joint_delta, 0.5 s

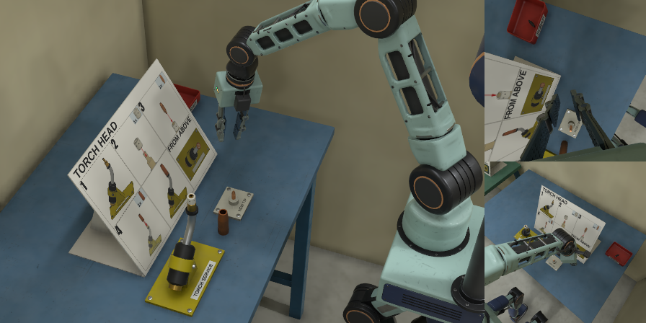R joints 27 28 16 102 -14 41 -133, 552 -143 927, 17 -7 -98, -77 -63 -9, 28. Torso joints 319. Camera -19 1188 2217, 27 -67 -69, -93 -38 0

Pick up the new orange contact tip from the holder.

R407504489556541537630500 T501
